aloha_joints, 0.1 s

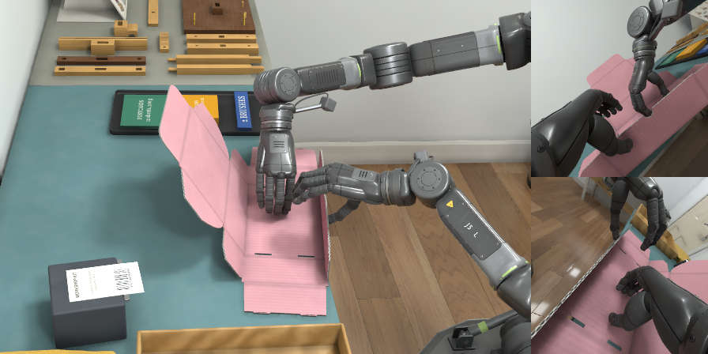R joints 78 16 -60 55 90 -75 -56, 614 -43 797, 1 0 -100, 7 100 0, 46, tips 12 16 124, 20 77 125, 4 77 125, -12 78 122, -27 80 109. L joints 52 37 -53 117 10 -53 48, 570 65 860, 52 -23 -82, -75 33 -57, 58, tips 14 -10 124, 21 -83 126, 4 -83 125, -12 -84 121, -28 -86 109. Torso joints 192. Base. Camera 868 1265 1722, -14 -82 -55, -99 13 5
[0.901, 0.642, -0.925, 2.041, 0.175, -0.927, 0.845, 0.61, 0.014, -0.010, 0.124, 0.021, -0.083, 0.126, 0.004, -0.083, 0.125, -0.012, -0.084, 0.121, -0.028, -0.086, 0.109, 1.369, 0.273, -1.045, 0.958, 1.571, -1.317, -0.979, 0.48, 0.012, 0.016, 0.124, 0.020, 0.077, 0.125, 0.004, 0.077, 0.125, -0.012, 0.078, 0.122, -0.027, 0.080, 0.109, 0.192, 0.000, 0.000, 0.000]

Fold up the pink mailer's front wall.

[0.915, 0.618, -0.930, 1.964, 0.179, -0.876, 0.830, 0.42, 0.016, -0.018, 0.124, 0.021, -0.083, 0.125, 0.004, -0.083, 0.125, -0.012, -0.083, 0.121, -0.028, -0.086, 0.109, 1.357, 0.273, -1.048, 0.951, 1.572, -1.314, -0.992, 0.48, 0.010, 0.017, 0.124, 0.021, 0.077, 0.126, 0.003, 0.078, 0.126, -0.012, 0.078, 0.122, -0.027, 0.080, 0.109, 0.191, 0.000, 0.000, 0.000]
